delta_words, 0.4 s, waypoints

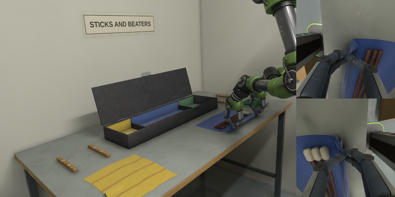R 617 460 1348, 0 100 0, 68 0 -73, 0, tips 0 -7 145, 12 3 147, -12 4 147. L 410 459 1155, 0 100 0, -69 0 73, 0, tips 0 7 145, 12 -2 146, -12 -3 147. Base. Camera 1295, -2 24 97, 100 8 0

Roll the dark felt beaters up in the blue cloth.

R left 9 up 21 away 10 tipaway 0t500528482i500476486m500478488 L left 11 up 23 away 11 tipaway 0t500472482i500522487m500524486 B500500500
